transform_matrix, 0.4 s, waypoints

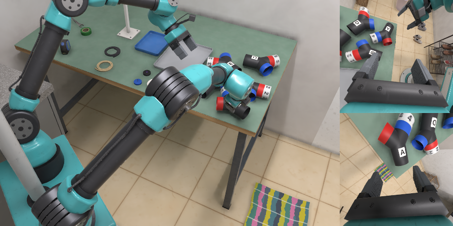R 782 -110 150, 37 30 -88, 90 11 41, 74. L 717 144 269, 24 -72 -65, -88 -45 17, 80. Camera 35 -765 1109, 37 57 -73, 83 -55 -1
right matrix: -0.217 0.904 0.368 0.782 0.948 0.106 0.299 -0.110 0.232 0.414 -0.880 0.150; gripper: 0.074
left matrix: 0.408 -0.880 0.243 0.717 -0.531 -0.445 -0.721 0.144 0.743 0.165 -0.649 0.269; gripper: 0.080

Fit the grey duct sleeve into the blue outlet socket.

done
